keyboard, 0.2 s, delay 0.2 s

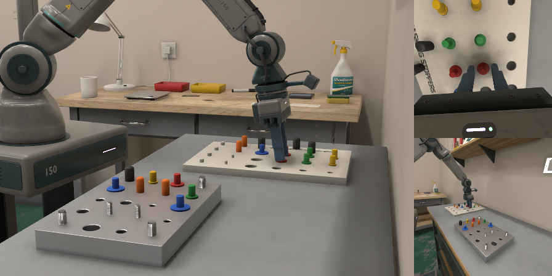R 160 280 1115, 16 98 -6, -31 0 -95, 31. Camera 315, 0 22 98, 100 0 0

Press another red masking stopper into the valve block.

> x31
